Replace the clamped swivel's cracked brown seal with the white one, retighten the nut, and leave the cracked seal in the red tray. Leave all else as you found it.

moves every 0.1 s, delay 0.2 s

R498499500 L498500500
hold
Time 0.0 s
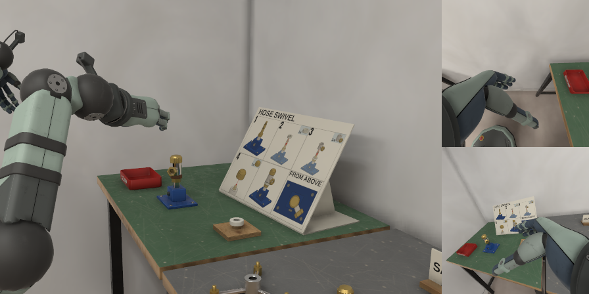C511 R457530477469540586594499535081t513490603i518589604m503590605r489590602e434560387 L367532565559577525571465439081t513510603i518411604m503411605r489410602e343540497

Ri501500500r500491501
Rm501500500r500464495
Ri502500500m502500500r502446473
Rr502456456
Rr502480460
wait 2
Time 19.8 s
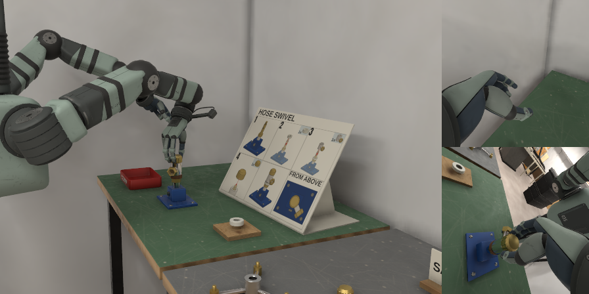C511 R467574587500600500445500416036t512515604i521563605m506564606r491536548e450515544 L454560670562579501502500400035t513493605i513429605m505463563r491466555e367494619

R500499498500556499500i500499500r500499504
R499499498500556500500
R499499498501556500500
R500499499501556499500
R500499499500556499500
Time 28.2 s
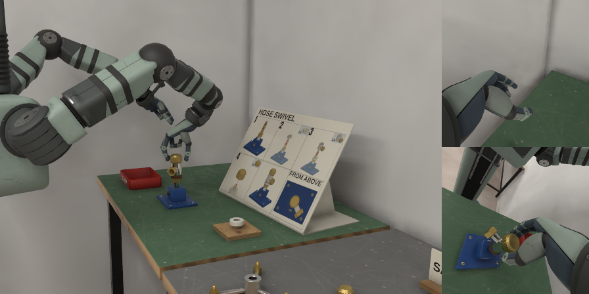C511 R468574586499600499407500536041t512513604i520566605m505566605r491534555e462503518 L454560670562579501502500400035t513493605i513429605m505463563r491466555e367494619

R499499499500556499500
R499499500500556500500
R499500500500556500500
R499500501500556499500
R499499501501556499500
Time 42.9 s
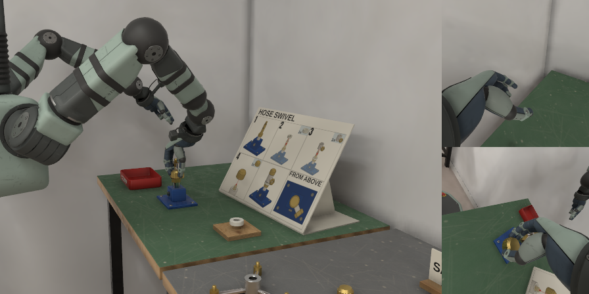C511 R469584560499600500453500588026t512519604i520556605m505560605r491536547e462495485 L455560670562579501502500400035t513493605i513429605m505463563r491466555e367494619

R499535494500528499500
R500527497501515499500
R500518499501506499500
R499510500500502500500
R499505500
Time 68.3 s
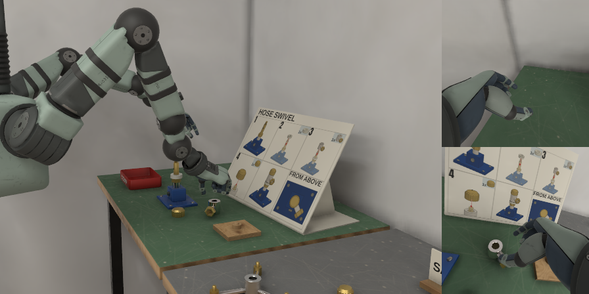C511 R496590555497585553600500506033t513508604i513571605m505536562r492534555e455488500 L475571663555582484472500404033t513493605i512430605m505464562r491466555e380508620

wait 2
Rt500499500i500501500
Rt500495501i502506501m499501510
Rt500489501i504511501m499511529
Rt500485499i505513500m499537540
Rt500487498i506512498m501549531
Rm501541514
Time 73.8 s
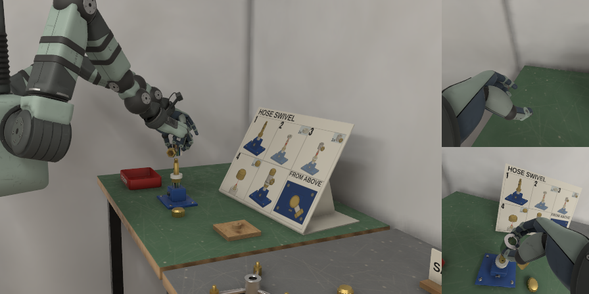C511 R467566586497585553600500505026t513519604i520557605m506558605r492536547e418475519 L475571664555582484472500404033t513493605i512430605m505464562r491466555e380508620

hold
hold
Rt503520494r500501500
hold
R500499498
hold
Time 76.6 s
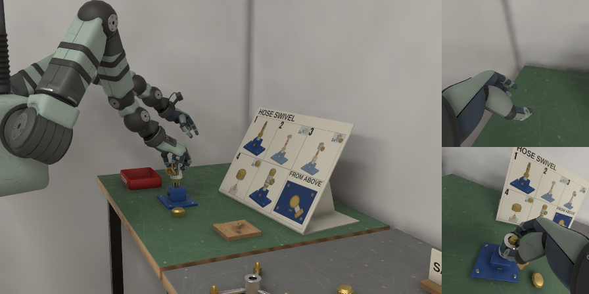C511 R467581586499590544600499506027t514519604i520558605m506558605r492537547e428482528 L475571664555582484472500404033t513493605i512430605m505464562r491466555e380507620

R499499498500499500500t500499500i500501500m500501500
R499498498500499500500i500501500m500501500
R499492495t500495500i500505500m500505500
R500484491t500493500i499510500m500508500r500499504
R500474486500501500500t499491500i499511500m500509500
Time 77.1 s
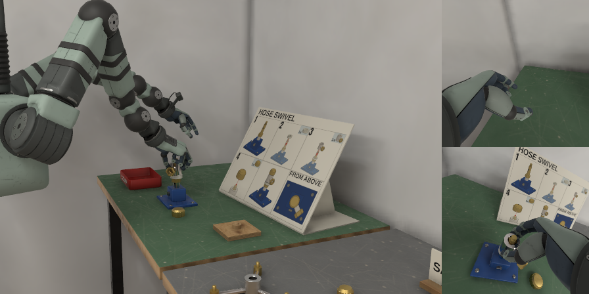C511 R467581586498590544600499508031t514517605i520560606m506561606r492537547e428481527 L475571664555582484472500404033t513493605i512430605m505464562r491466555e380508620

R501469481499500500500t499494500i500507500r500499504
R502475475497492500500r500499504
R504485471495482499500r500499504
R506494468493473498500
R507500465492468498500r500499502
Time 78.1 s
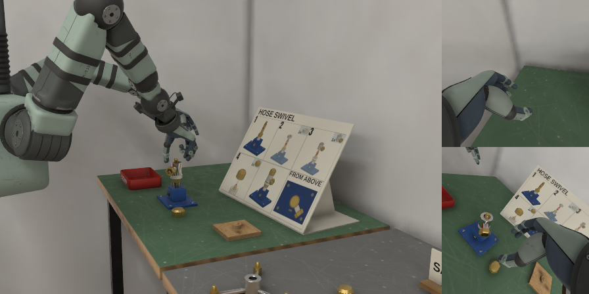C511 R470570559482596519573500569051t513508605i520571606m506570606r492534555e443480480 L475571663555582484472500404033t513493605i512430605m505464562r491466555e380508620

R498537499494466489500
R498534500496471490500
R498527500498476491500
R498518499499483493500
R498512499499489496500
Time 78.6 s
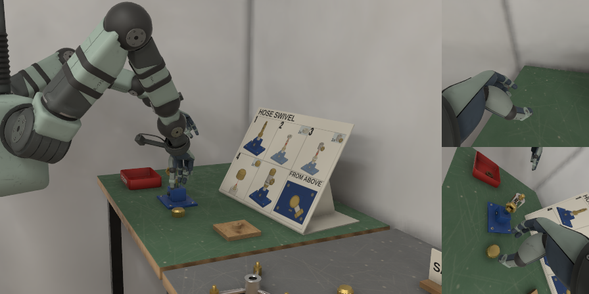C511 R470586557493600502527500596051t513508605i520571606m506570606r492534555e455488484 L475571664555582484472500404033t513493605i512430605m505464562r491466555e380508620

R498506500499494498500
R498503500500497499500
hold
hold
hold
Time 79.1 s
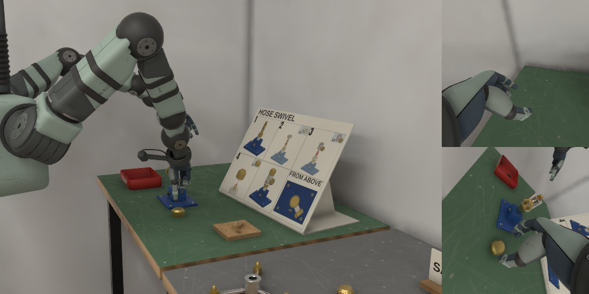C511 R470593557500600500508500600051t513508605i520571606m506570606r492534555e459491487 L475571664555582484472500404033t513493605i512430605m505464562r491466555e380508620

R499499500
hold
R499499501
hold
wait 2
R499506500t500503500i500498500m500497500
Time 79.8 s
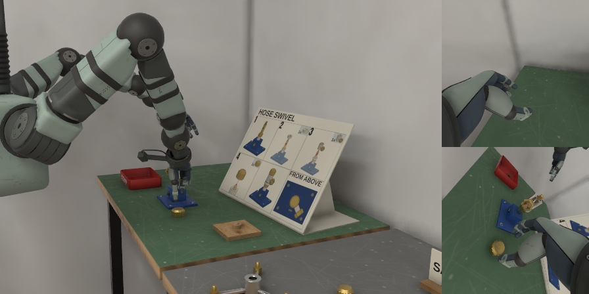C511 R470593557500600501508500600051t513508605i520571606m506570606r492534555e459492487 L475571663555582484472500404033t513493605i512430605m505464562r491466555e380508620

R499513500499500499500t500502500i499500500m500499500
R499518500t500508500i499497500m500496499r500500499
R499521500t500502500i500498500m500498500r500500501
R499518500t500504500m500497500r500500501
R499513500t500499500i500498500m499500500
R499507500m500501500
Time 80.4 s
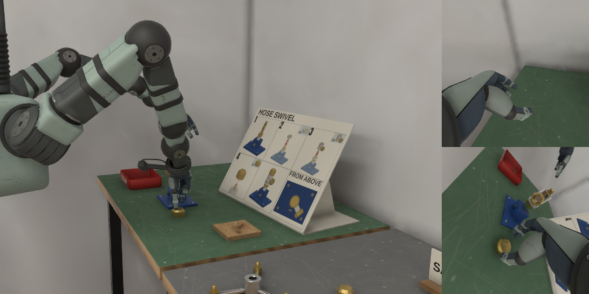C511 R470600557500600499508501600043t513513605i520569606m506567605r492534555e463496491 L475571664555582484472500404033t513493605i512430605m505464562r491466555e380508620

R499504499m500501500
hold
hold
hold
R499499500500499500500t500503500i500496500m500496500
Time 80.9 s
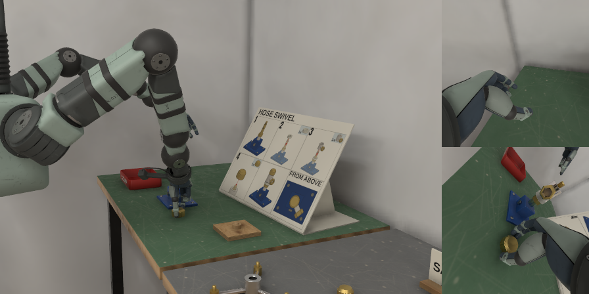C511 R470605557500600500508500600043t513512605i520567606m505567605r492534556e465499493 L475571663555582484472500404033t513493605i512430605m505464562r491466555e380508620

R499499500500498500500t500507500i500493500m500493500
Rt500505500i500494500m500495500
R499500499500499500500t500505500i500494500m500495500
R498500499500498500500t500501500i500498500m500499500
Rt500507499i500495499m500497499r500500499
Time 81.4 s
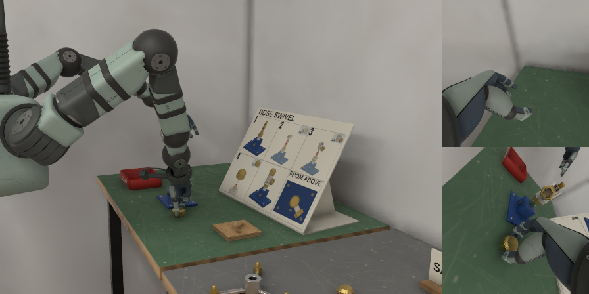C511 R470605557500600500506500600032t513516605i520561606m505561605r492534556e465499492 L475571663555582484472500404033t513493605i512430605m505464562r491466555e380508620

R499500500500499500500t501514497i499493498m500494498r500500497
R499500500500499500500t502519495i499491497m500492497
R499500500500498500500
Rt502519495i499490498m499491498r500500498
R499500499500499500500r500500498
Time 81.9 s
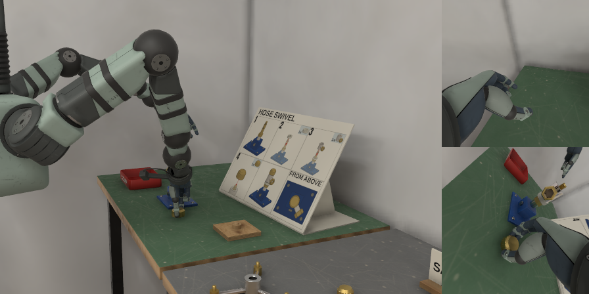C511 R470605557500600500502500600029t513518604i520559605m506560605r492534553e465499493 L475571663555582484472500404033t513493605i512430605m505464562r491466555e380508620

R499499499500498500500t501519495i499489498m500490497r500500498
R499492499t502520495m500490497r500500498
R500484500500498500500r500500498e495493492
R499472502500490500500r500500498
R498462504500479500500
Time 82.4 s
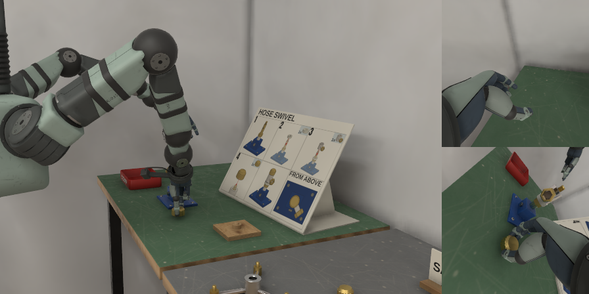C511 R470603557500600499500501600029t513518605i520559606m505560605r492534550e465499492 L475571664555582484472500404033t513493605i512430605m505464562r491466555e380508620

R498459507500465500500r500501498
R498460510500454500500
R498460511500448500500
R498461510500446501500
R497464510500446501500r500501499
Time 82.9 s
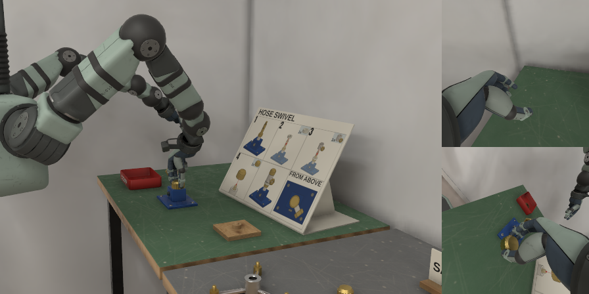C511 R470583560501600500445500583029t513518605i520559606m505560605r492535548e459492491 L475571663555582484472500404033t513493605i512430605m505464562r491466555e380508620

R496468512500446501500
R495476515499446501500
R496484518499446500500
R496491521500447500500
R496495522500447500500
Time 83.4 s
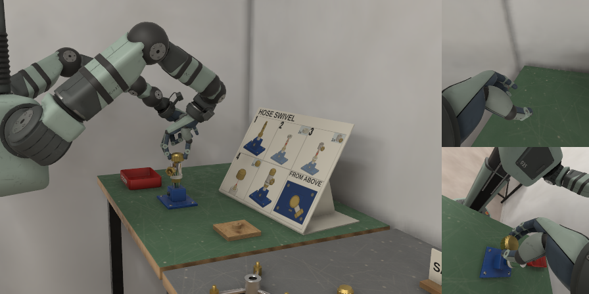C511 R469567569500600500401500488029t513518605i520559606m505560605r492536547e458496516 L475571663555582484472500404033t513493605i512430605m505464562r491466555e380507620

R496497522500447500500
R495497522500447500500e479522546
R496497521500449500500e473516541
R496497520500452499500e472512534
R496499515500461499500e478510525
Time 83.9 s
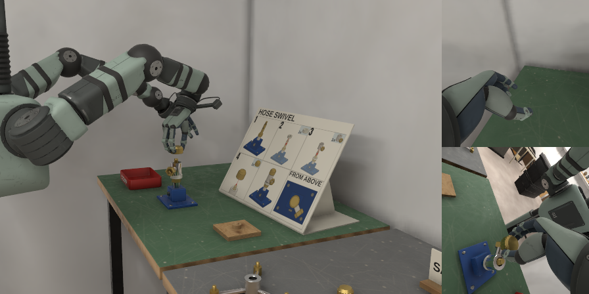C511 R468566580499600500447500415029t513518605i520559606m505560605r492536547e452505536 L475571664555582484472500404033t513493605i512430605m505464562r491466555e380507620

R497503510500472500500e486510517
R499509504500485500500
R500512500
R500510498
R500505498
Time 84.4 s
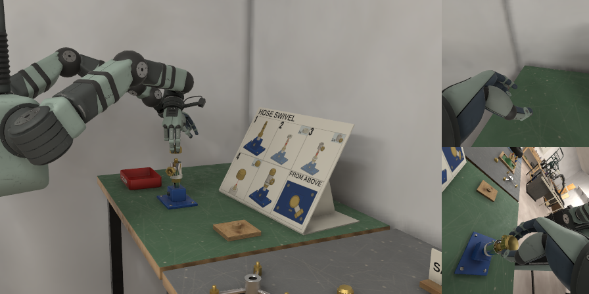C511 R467569587500600499498499400029t513518605i520559606m505559605r492536547e441510548 L475571664555582484472500404033t513493605i512430605m505464562r491466555e380507620

R499501498
hold
R499499498
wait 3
R499499497
hold
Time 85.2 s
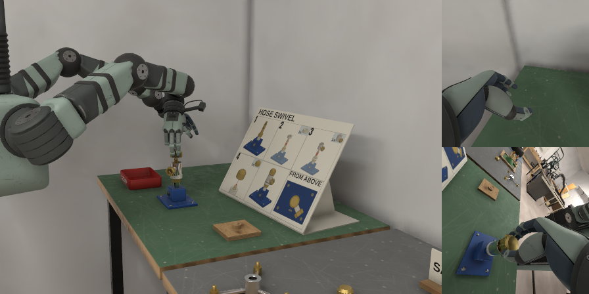C511 R467570587500600500498500400029t513518605i520559606m505559605r492536547e441511549 L475571664555582484472500404033t513493605i512430605m505464562r491466555e380507620

R499499497
hold
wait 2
R500501499
R500502499
R499503498
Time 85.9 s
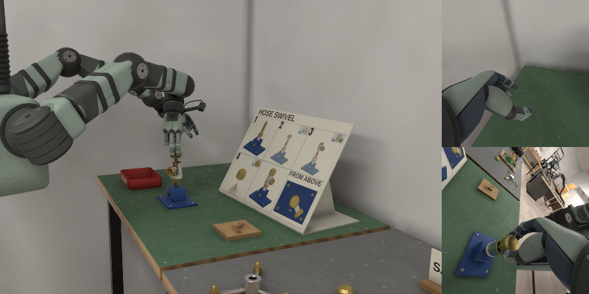C511 R467570586500600500498500400029t513518605i520559606m505559605r492536547e441511549 L475571664555582484472500404033t513493605i512430605m505464562r491466555e380507620

R499504498
R499505498
R499505498
hold
hold
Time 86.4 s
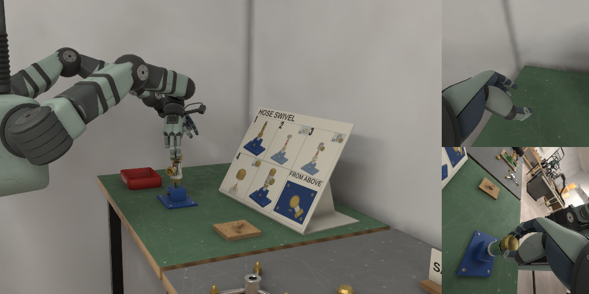C511 R467573586500600500498500400029t513518605i520559606m505560605r492536547e441512549 L475571664555582484472500404033t513493605i512430605m505464562r491466555e380507620

hold
R500501499500512500500t502524492i498488496m500489496r500501500
R500501499500526500500i498487496
R500501498501540500500
R499501498501551500500m500488496
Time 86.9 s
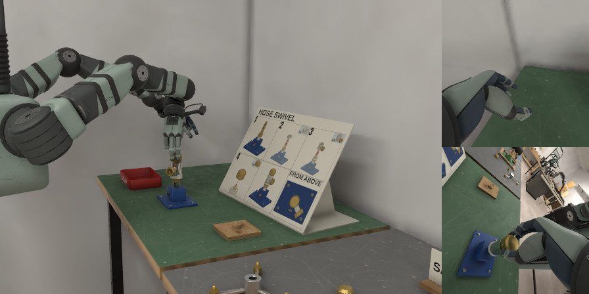C511 R467573586501600499491499400028t512518604i520559605m505560605r492536547e442512549 L475571664555582484472500404033t513493605i512430605m505464562r491466555e380507620

R499501499500556500500
R500501499500557500500
R500501499500557500500
R500501499500557500500
R501501500500558500500
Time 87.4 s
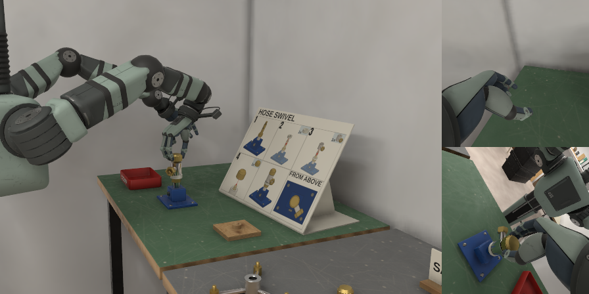C511 R467573586500600500412500453028t512519604i520559605m506560605r492537547e456510535 L475571664555582484472500404033t513493605i512430605m505464562r491466555e380507620

R501501500501557500500
R501501499501557499500
R501502500500557499500e510488453
R501501500500558500500t504523493
R502501499500558500500
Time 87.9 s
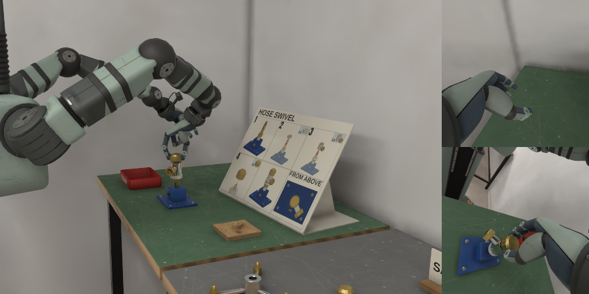C511 R467573586500600500415500552028t512519604i520559605m506560605r492537547e463501510 L475571663555582484472500404033t513493605i512430605m505464562r491466555e380508620

R502501499500558500500
R501501499500557499500
R501501499500557499500
R501501499500557499500
R501501499500557499500e474482534
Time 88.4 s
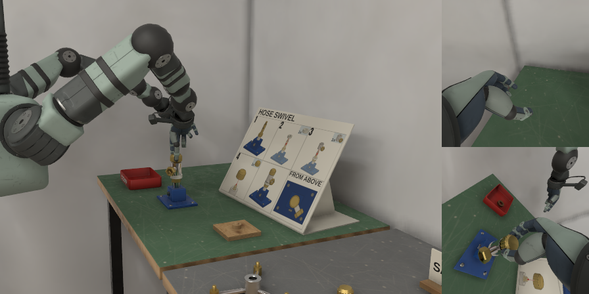C511 R467573587499600500492500600028t514519604i520559605m506560605r492537547e462495499 L475571664555582484472500404033t513493605i512430605m505464562r491466555e380508620

R501501499500557499500
R501501499500557499500
R501501499500558499500t500524493
R501501499500558499500
R501501499500556499500
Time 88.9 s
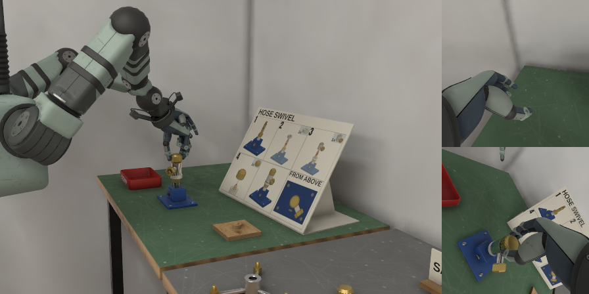C511 R467574587500600500587500549028t515518604i520558605m506559605r492537547e442486522 L475571664555582484472500404033t513493605i512430605m505464562r491466555e380508620

R501501498500546500500
R500501498500534500500e479515531
R500500498500519500500
R500500498500507499500
Rt505525492i499489497
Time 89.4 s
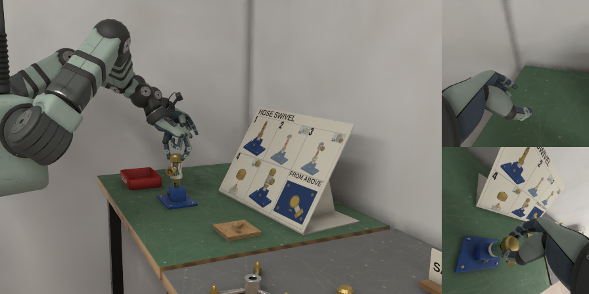C511 R467574587500600500595500470028t511518604i520557605m506559605r492537547e430492540 L475571664555582484472500404033t513493605i512430605m505464562r491466555e380508620

hold
R500501498t504519495i499492498m499492497
Rt501507499i499497499m500497499
R500501498500499500500t499500500i499500500m500501500
Rt499499500i500501500
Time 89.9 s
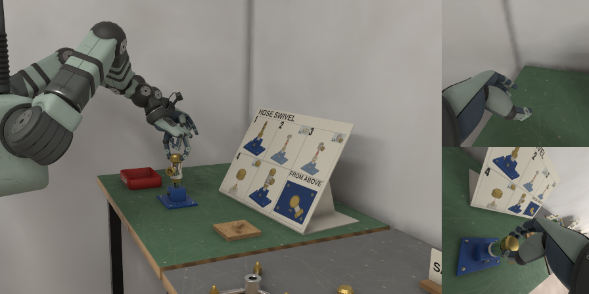C511 R467574587500600500595500468029t512517604i520558605m506559605r492537547e430492541 L475571664555582484472500404033t513493605i512430605m505464562r491466555e380508620

R500500498500495500500i500501500m500501500
R500500498500476500500t499500500i500501500m500501500
R500500498500455501500t499498500i500503500m500503500
R500499497500445501500t500496500i500505500m500505500r500499502
R500499497501444500500i500505500r500498505
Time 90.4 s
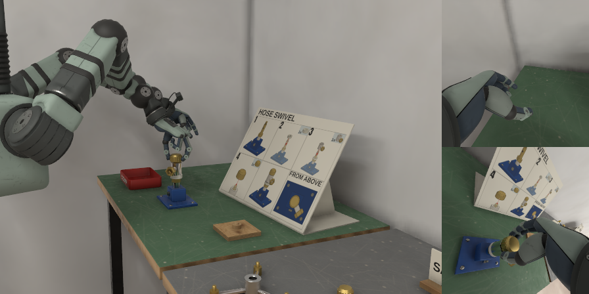C511 R467574587500600499600500491034t512514605i520560605m506561605r492537547e434488533 L475571664555582483472499404033t513493605i512430605m505464562r491466555e380507620

R500499499501444500500t501499500r500498505
R500499500500444501500t501501500m499501500r500498505
R500500499500444501500i500501500r500499504
R500500499500444500500
R500499499500444500500r500500502e530524476
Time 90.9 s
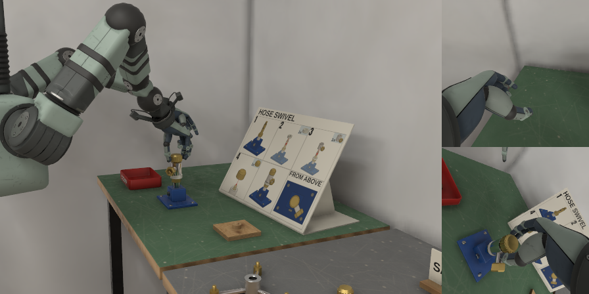C511 R467574587500600500566500575041t512512605i520565605m506566605r492534552e448485511 L475571664555582484472500404033t513493605i512430605m505464562r491466555e380508620

R499499499500443500500
R499500500500443500500
R499500500501444500500
R499499500500444500500
R498499499500444500500
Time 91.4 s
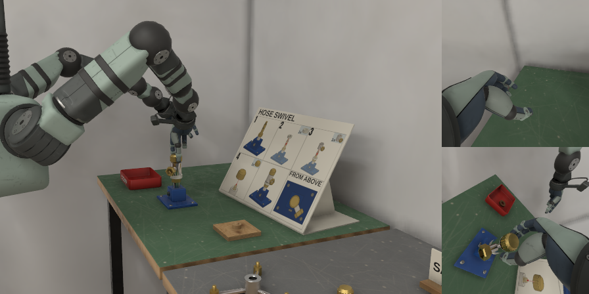C511 R468574586500600500458500591041t512513605i520565605m505566605r492534555e462497504 L475571663555582484472500404033t513493605i512430605m505464562r491466555e380508620

R498499499500443500500
R498500499500444500500
R498499499499444500500
R498499498499444500500
R498499499500444500500
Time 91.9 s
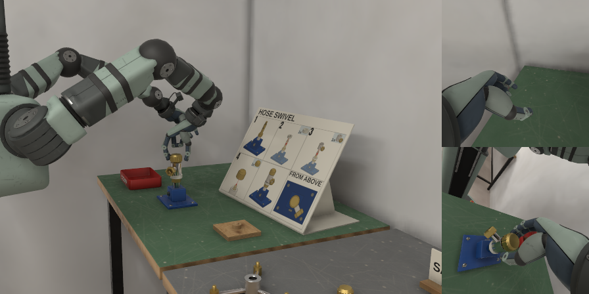C511 R468574587500600501402500520041t512513605i520566605m505566605r492534555e461504522 L475571664555582484472500404033t513493605i512430605m505464562r491466555e380507620

R498499498500444500500
R498499498499444500500e478516532
R498499498499444500500
R498499499500445500500
R499499498500449500500
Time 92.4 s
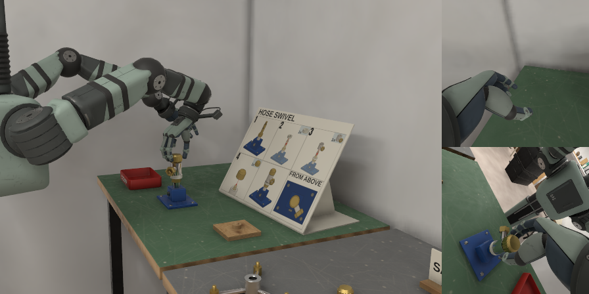C511 R468574586500600500442500419041t512513605i520566605m505566605r492534555e449514545 L475571664555582484472500404033t513493605i512430605m505464562r491466555e380507620

R499499498500467500500
hold
hold
hold
hold
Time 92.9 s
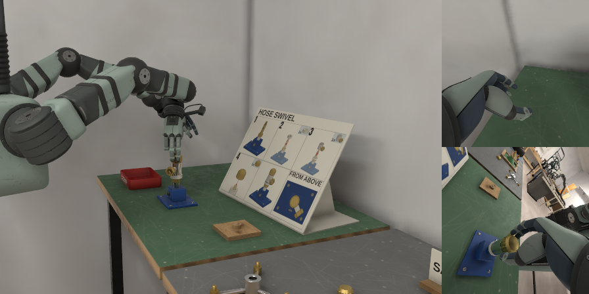C511 R467573587500600500498500400041t512513605i520566605m505566605r492534555e443514549 L475571664555582484472500404033t513493605i512430605m505464562r491466555e380507620

Rt500502500i500498500m500498500
R499500498500501500500t500505500i500495500m500495500
R499500498500502500500t500505500
R499499498500502500500t500505500i500495500m500495500
R499499498500502500500t500505500i500495500m500495500
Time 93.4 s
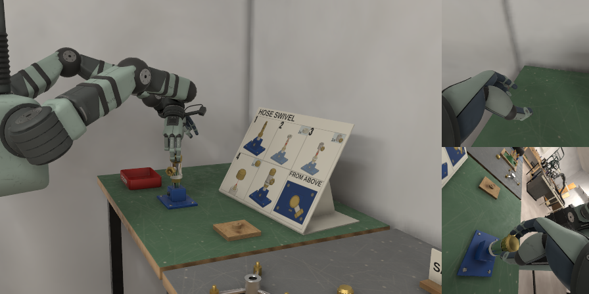C511 R468574586500600500497500400035t512515605i520563605m505563605r492534555e443514549 L475571664555582484472500404033t513493605i512430605m505464562r491466555e380507620

R499499498500502500500i500499500m500498500
Rt501513497i499495499m500495498r500500498
R499500499501505500500t502522493i499491497m500491496
R500500499501524500500t503524492i498489497m500489496r500500497
R500500498500543500500t503524492i498487497m500487496
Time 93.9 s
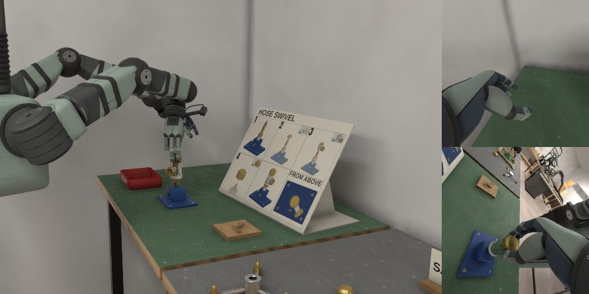C511 R468574587500600500492500400029t512519604i520560605m505561605r492534554e444514548 L475571664555582484472500404033t513493605i512430605m505464562r491466555e380507620

R500500498500553500500t503523493r500500498
R500500498500556500500r500500498
R499500498500557500500r500500498
R500500499500557499500
R500500499500556499500r500500498
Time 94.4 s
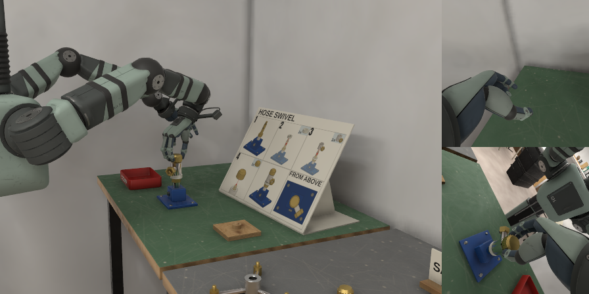C511 R467574586499600500415499447028t512519604i520560605m505561605r492534551e455512538 L475571664555582484472500404033t513493605i512430605m505464562r491466555e380507620

R500500499500556499500
R501500500501557500500
R501500500501557500500r500501498
R501500499500557499500e507485455
R501500500500557499500
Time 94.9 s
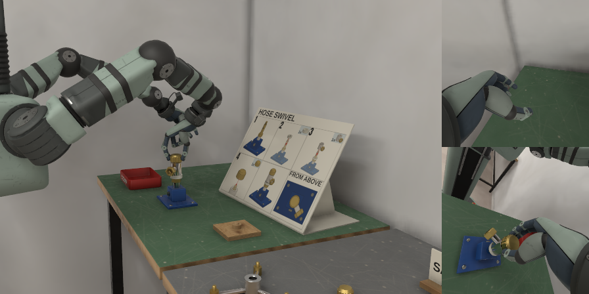C511 R467574586499600500411499546028t513520604i520560605m505561605r492534548e463502515 L475571663555582484472500404033t513493605i512430605m505464562r491466555e380508620

R501500500500556499500
R501500499500557499500r500501500
R502500499500557499500
R502500500500557499500
R501500500500557499500e478481521
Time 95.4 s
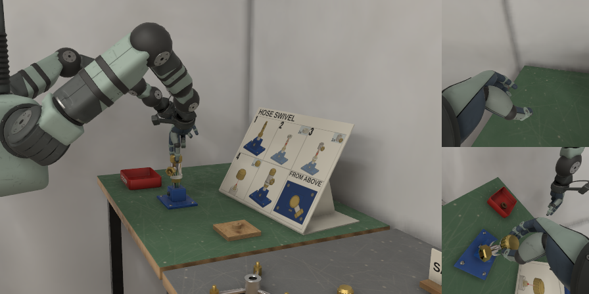C511 R467574586499600500495500600028t514519604i520560605m505560605r492535547e460494499 L475571664555582484472500404033t513493605i512430605m505464562r491466555e380508620

R501500499500557499500
R501500499500556499500
R501500499499556499500t499524493r500501499
R502499499499557499500
R502499499500557499500
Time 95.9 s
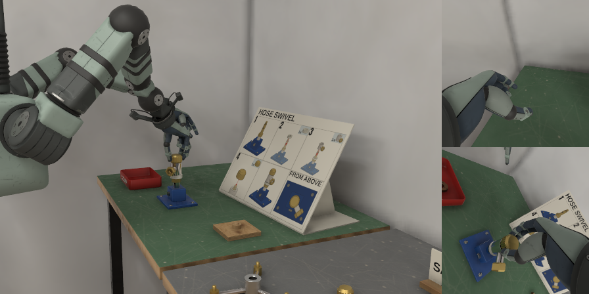C511 R467574587499600500584501555028t514518605i520559605m505559605r492536547e444485518 L475571664555582484472500404033t513493605i512430605m505464562r491466555e380508620

R501500498500556499500
R501500498500551499500t501524493i499491498m500491497
R500500498500533499500t502522494i499492498m500492497
Rt502521494
R500500497500502500500i498493498
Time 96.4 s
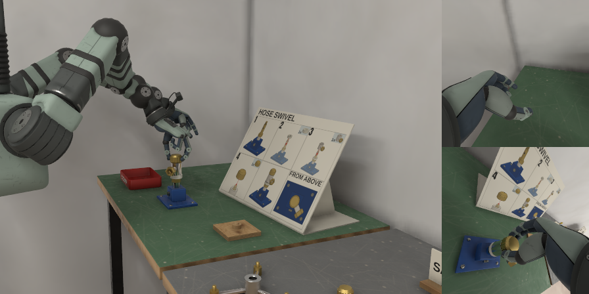C511 R467574587500600500595500469028t511518605i521558605m505559605r492537546e431492540 L475571664555582483472500404033t513493605i512430605m505464562r491466555e380508620

Rt504522494i498492498
R500499498t503518495i499493498m499492497
Rt500506499i500497499m500497499
R501499498499499500500t499500500i501500500m501500500
R501499498499498500500t499499500m501501500
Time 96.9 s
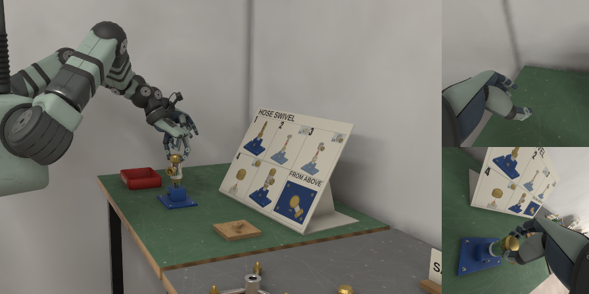C511 R467574587500600500594500467029t512517605i521558605m505560605r492537546e430492541 L475571664555582484472500404033t513493605i512430605m505464562r491466555e380507620

R500500498500494500500t499500500i500501500
R500500498500476500500t499500500i499502500m500502500
R500500498500456501500t499498500i499504500m500503500e523483464
R500499497500446501500t500496499i500506500m500505500r500499503
R500499497501443501500t501497499i500505500r500498505
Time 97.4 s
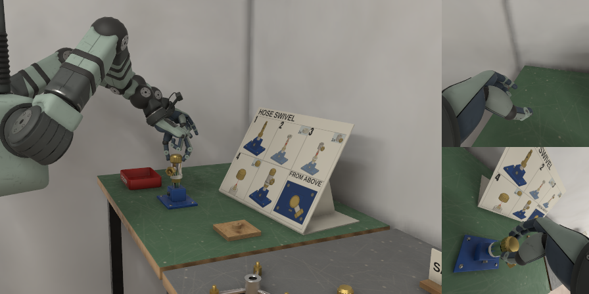C511 R467574587500600499600500501035t511514605i520561605m506562605r492537546e434488533 L475571664555582483472500404033t513493605i512430605m505464562r491466555e380507620

R499500499501443501500t502499500m499502500r500498506
R499500499500444500500t501501500i499501500r500499505
R500500499500445500500r500499504
R500500499500444500500
R500499500500443501500e531525475
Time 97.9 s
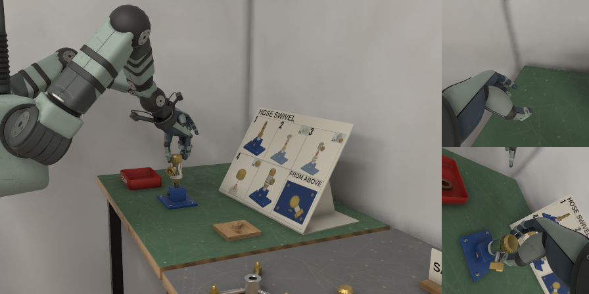C511 R467574586500600500558500582041t512512604i520565605m505566605r492534553e449486511 L475571664555582484472500404033t513493605i512430605m505464562r491466555e380508620

R499499500500443500500t501501500r500500501
R499500500501444500500
R499500500500444500500
R499499500500443500500
R498499500500443500500
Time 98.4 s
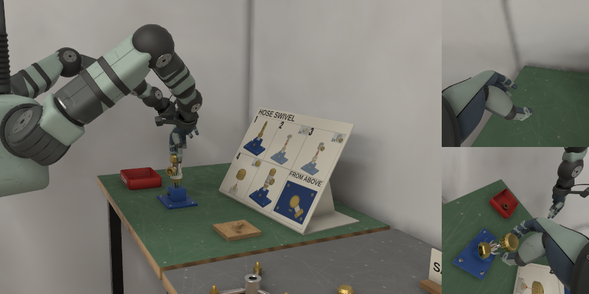C511 R468574586500600500450500586040t513513604i520566605m505566605r492534555e463498503 L475571663555582484472500404033t513493605i512430605m505464562r491466555e380508620

R498500499500444500500
R497500498500444500500
R498499498500444500500
R498499499499444500500
R498499499499444500500
